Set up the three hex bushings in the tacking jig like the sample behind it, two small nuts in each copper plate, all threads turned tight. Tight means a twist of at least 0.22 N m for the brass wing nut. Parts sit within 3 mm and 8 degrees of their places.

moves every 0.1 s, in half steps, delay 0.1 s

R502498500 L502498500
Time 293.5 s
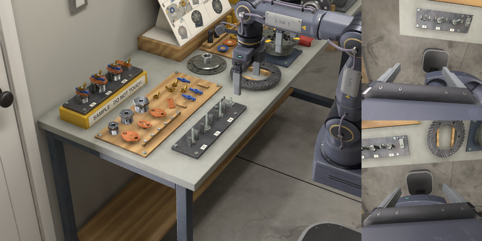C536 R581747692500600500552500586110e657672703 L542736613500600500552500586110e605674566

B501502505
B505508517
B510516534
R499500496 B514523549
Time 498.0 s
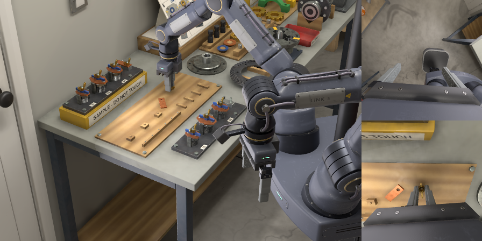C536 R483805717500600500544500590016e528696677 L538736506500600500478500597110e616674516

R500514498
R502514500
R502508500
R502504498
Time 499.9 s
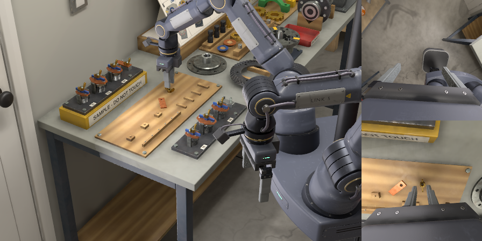C536 R482800716500600500535500594025e530694676 L538736506500600500478500597110e616674516

R494496475500416500500
R494500473500410500500
R492500473500410500500
R494500475500412500500
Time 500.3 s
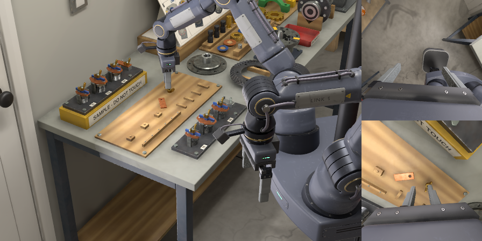C536 R480798711500600500475500597032e533692677 L538736506500600500478500597110e616674516

R494498473500410502500
R492498473500410502500
R494500475500412500500
R494500473500410500500
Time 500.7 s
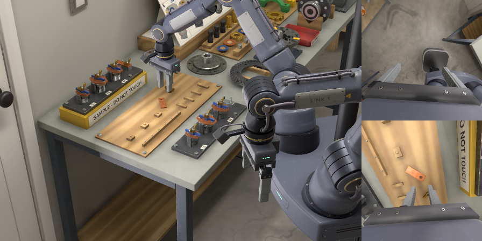C536 R478798705500600500421500561032e535692679 L538736506500600500478500597110e616674516

R494502475500416500500
R493504477500424500500
R497508481500438500500
R500512488500460502500
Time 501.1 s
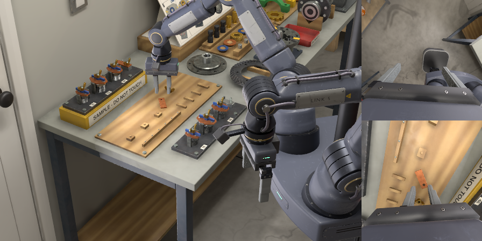C536 R477799701500600500400500509032e536693681 L538736506500600500478500597110e616674516

R499510494500478502500
R500506498500492500500
hold
R502500498
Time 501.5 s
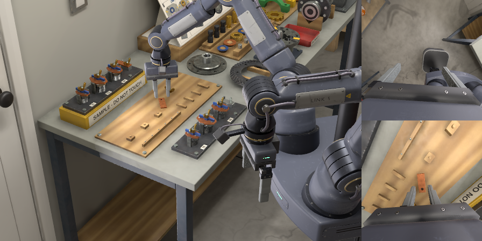C536 R476801698500600500402500482032e535694682 L538736506500600500478500597110e616674516

hold
hold
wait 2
R502514500
R502528500
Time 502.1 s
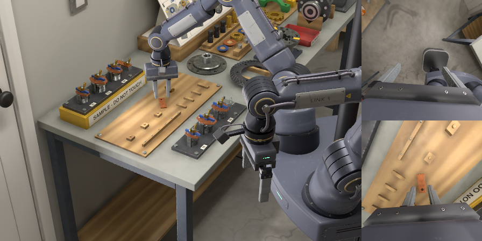C536 R476802698500600500402500482032e535694682 L538736506500600500478500597110e616674516

R502530500
R502520500
R502512500
hold
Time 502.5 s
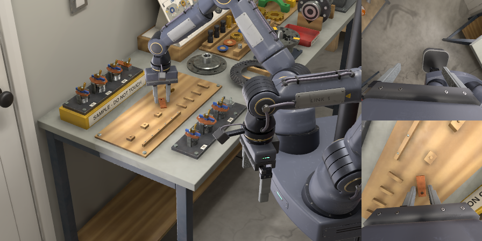C536 R476807698500600500402500482032e533697683 L538736506500600500478500597110e616674516

R502500500
R502500500500500500468
hold
R502498498
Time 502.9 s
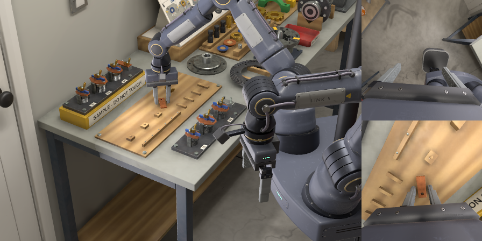C536 R476808698500600500402500482032e532697683 L538736506500600500478500597110e616674516

hold
hold
hold
R502476500
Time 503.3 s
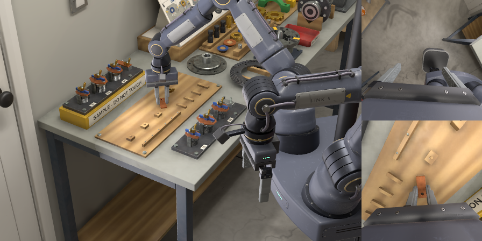C536 R476808698500600500402500482021e532697683 L538736506500600500478500597110e616674516

R504450499500502500500
R510422497500510500500
R523406497500524500500
R543416496500546500500
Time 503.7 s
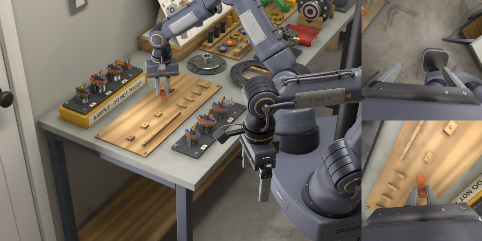C536 R477796698500600500401500488021e537692681 L538736506500600500478500597110e616674516

R561444495500566500500
R574472495500580500500
R578492493500586500500
R580500492498590500500
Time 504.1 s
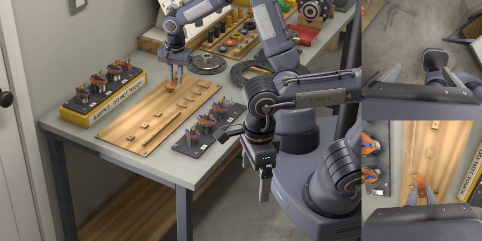C536 R488786697499600500405499530021e549682676 L538736506500600500478500597110e616674516

R578500493498588500500
R580500493500590498500
R580500493500590498500
R580500493500588500500
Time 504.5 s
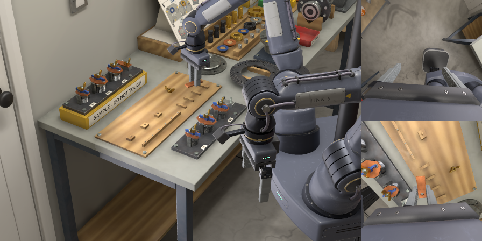C536 R508787696500600500451500587021e560677672 L538736506500600500478500597110e615674516

R580500493498588500500
R578500493498590500500
R574500495500586498500
R567500496500576498500
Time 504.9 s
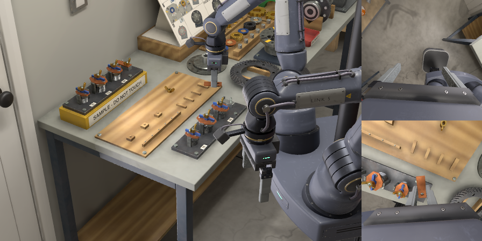C536 R524787694499600500516500599021e572673669 L538736506500600500478500597110e615674516

R553504496500558500500
R535524497500538500500
R516542498500520500500
R506542499
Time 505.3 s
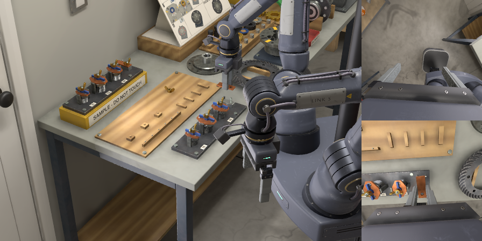C536 R534791693500600500552500586021e579672666 L538736506500600500478500597110e615674516

R502530500
R502518498
R500508498
R500502500
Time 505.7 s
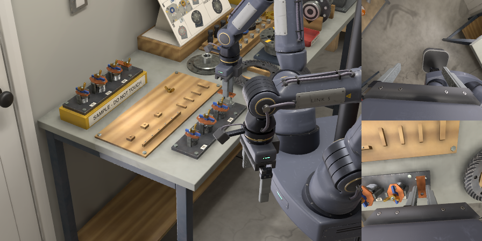C536 R534797693500600500553500585021e572673669 L538736506500600500478500597110e615674516

hold
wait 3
R502500500
R500504500
R500508500
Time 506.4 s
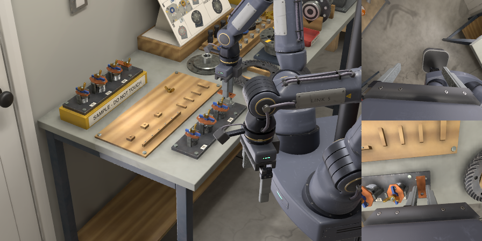C536 R534797693500600500553500585021e571674669 L538736506500600500478500597110e615674516

R502510500
R502510500
R502510500
R502510500
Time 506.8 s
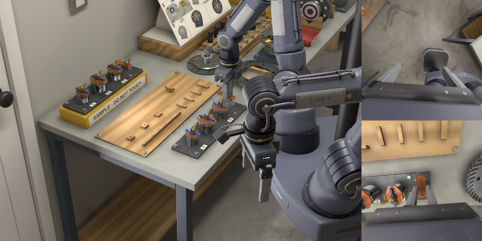C536 R534799693500600500553500585021e569674670 L538736506500600500478500597110e615674516

R500510500
R500510500
R502510500
R502510500
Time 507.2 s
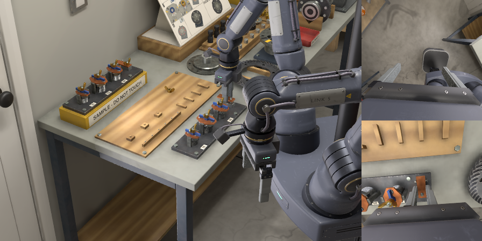C536 R534802693500600500553500585021e566675671 L538736506500600500478500597110e615674516

R502508500
R502504498
hold
R500500500
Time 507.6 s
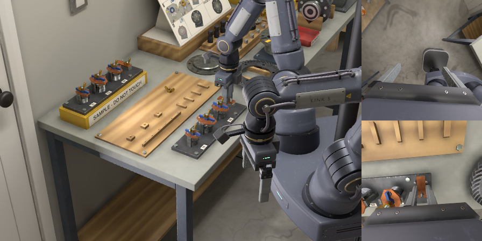C536 R534804693500600500553500585021e564676672 L538736506500600500478500597110e615674516

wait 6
R502500500500500500510
R502500500500500500509
hold
hold
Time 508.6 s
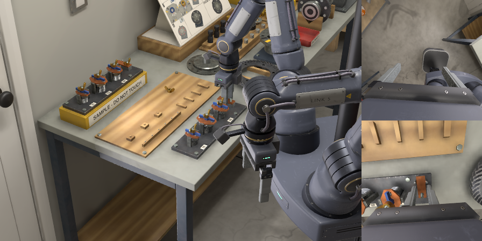C536 R534804693500600500553500585031e564676672 L538736506500600500478500597110e615674516

R502490498
R502472498
R502450500
R500424502
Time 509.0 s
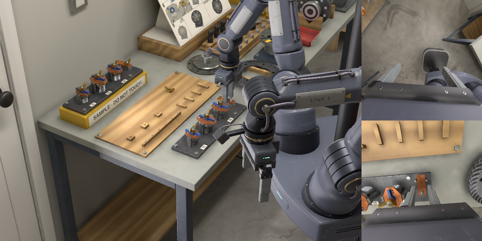C536 R534800693500600500553500585030e567675671 L538736506500600500478500597110e615674516

R493416503
R476434511
R452464521498498500497
R426490534498496500500
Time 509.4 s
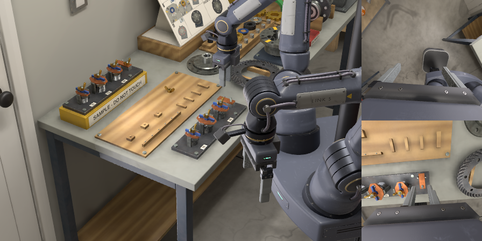C536 R531785695499600500553500585030e580672666 L538736506500600500478500597110e615674516

R409502541500494500500
R401506544502494500500
R401506544502494500500
R403506544500494500500
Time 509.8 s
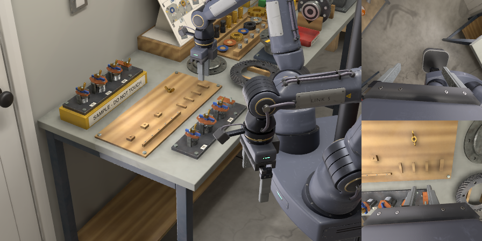C536 R511785704500600500549500587027e564676671 L538736506500600500478500597110e616674516

R402510546500494502500
R405520545500494502500
R418532538502494502500
R439550528
